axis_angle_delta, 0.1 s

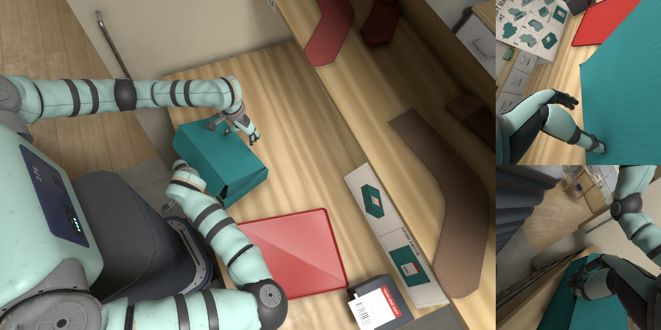R 315 28 109, 20 -1 -98, 4 100 0, 0, tips 11 41 102, 21 41 103, 2 40 105. L 506 70 106, -20 26 -95, -66 68 32, 78, tips 19 1 106, 18 -89 104, 3 -89 105. Base. Camera 281 -315 912, 23 33 -92, 85 -53 2

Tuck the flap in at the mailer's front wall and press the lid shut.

right position: 0.2 0.0 0.2; rotation: 0.55 -0.82 0.13 0.4; thumb: -0.3 -0.3 0.0; index: 0.0 0.0 0.0; middle: -0.1 0.3 0.1
left position: -0.2 0.4 -0.6; rotation: 0.84 0.46 0.28 7.1; gripper: 5.8; thumb: 1.2 -2.0 0.0; index: 0.0 -0.1 0.0; middle: 0.0 0.0 0.0
base: 0.0 0.0 0.0
